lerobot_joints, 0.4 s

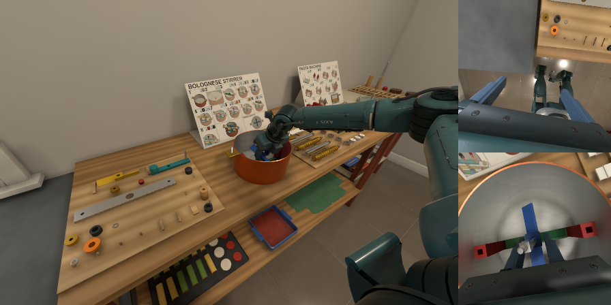R joints 107 61 -124 91 -96 50 32, 564 -380 66, 42 0 -91, 2 -100 1, 37. L joints 130 64 -89 124 -53 109 -113, 291 248 310, 0 0 -100, 0 -100 0, 110. Torso joints 333. Base. Head -24 36. Camera 109 -36 477, 74 -33 -59, -41 -91 0
{"right_j1.pos": 107.3, "right_j2.pos": 60.6, "right_j3.pos": -123.9, "right_j4.pos": 91.0, "right_j5.pos": -95.6, "right_j6.pos": 49.5, "right_j7.pos": 32.2, "right_grip.pos": 33, "left_j1.pos": 130.4, "left_j2.pos": 64.1, "left_j3.pos": -89.2, "left_j4.pos": 124.4, "left_j5.pos": -52.9, "left_j6.pos": 109.2, "left_j7.pos": -113.1, "left_grip.pos": 100, "t1.pos": 333.5, "forward.pos": 0.0, "left.pos": 0.0, "turn_left.pos": 0.0, "pan.pos": -24.0, "tilt.pos": 36.1}

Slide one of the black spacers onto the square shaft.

{"right_j1.pos": 111.3, "right_j2.pos": 61.6, "right_j3.pos": -121.6, "right_j4.pos": 91.8, "right_j5.pos": -93.2, "right_j6.pos": 55.1, "right_j7.pos": 30.3, "right_grip.pos": 33, "left_j1.pos": 130.4, "left_j2.pos": 64.1, "left_j3.pos": -89.2, "left_j4.pos": 124.4, "left_j5.pos": -52.9, "left_j6.pos": 109.2, "left_j7.pos": -113.1, "left_grip.pos": 100, "t1.pos": 333.5, "forward.pos": 0.0, "left.pos": 0.0, "turn_left.pos": 0.0, "pan.pos": -24.1, "tilt.pos": 36.1}
